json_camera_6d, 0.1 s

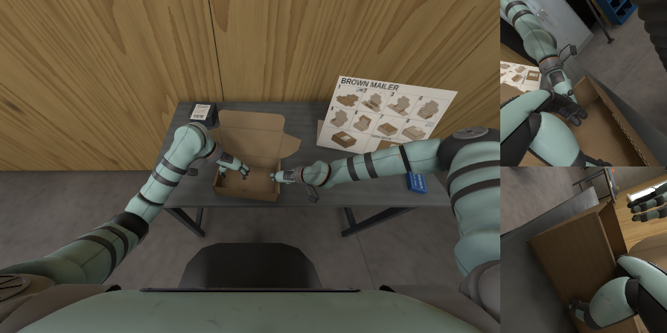R 116 55 686, -6 18 98, -99 -16 -3, 4, tips 16 35 102, 15 51 105, 3 52 105. L -57 34 586, 0 55 83, -100 -3 2, 59, tips 13 -3 104, 18 -75 105, 4 -75 105. Base. Head 0 53. Camera 1425, 0 -55 -83
{"right": {"position": [0.116, 0.055, 0.686], "rotation": [-0.148, 0.971, -0.187, -0.987, -0.157, -0.034], "gripper": 0.004, "thumb": [0.016, 0.035, 0.102], "index": [0.015, 0.051, 0.105], "middle": [0.003, 0.052, 0.105]}, "left": {"position": [-0.057, 0.034, 0.586], "rotation": [-0.036, 0.833, -0.552, -0.999, -0.028, 0.024], "gripper": 0.059, "thumb": [0.013, -0.003, 0.104], "index": [0.018, -0.075, 0.105], "middle": [0.004, -0.075, 0.105]}, "base": [0.000, 0.000, 0.000], "head": [0.001, 0.920]}

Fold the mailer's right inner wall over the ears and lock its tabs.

{"right": {"position": [0.116, 0.046, 0.693], "rotation": [-0.156, 0.973, -0.170, -0.986, -0.164, -0.032], "gripper": 0.000, "thumb": [0.016, 0.053, 0.094], "index": [0.016, 0.036, 0.098], "middle": [0.004, 0.044, 0.101]}, "left": {"position": [-0.056, 0.035, 0.587], "rotation": [-0.037, 0.832, -0.553, -0.999, -0.028, 0.025], "gripper": 0.059, "thumb": [0.013, -0.003, 0.104], "index": [0.018, -0.076, 0.105], "middle": [0.004, -0.075, 0.105]}, "base": [0.000, 0.000, 0.000], "head": [0.001, 0.920]}
